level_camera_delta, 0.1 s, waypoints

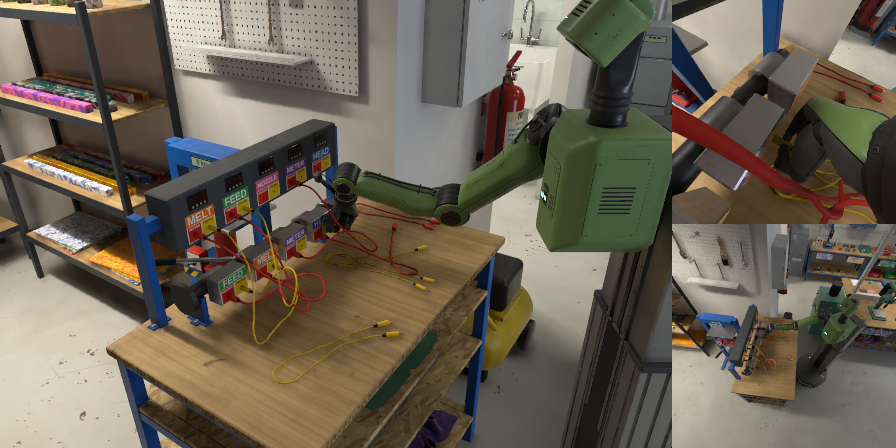R -38 789 1420, -41 90 -13, 43 31 85, 0, tips 18 37 106, 18 57 108, 7 45 63, -10 43 56. Base. Camera 855, -2 47 88, 100 3 0

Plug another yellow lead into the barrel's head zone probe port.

R500499500500500501501t500498500i500501500m500500501r500499501 B500500500
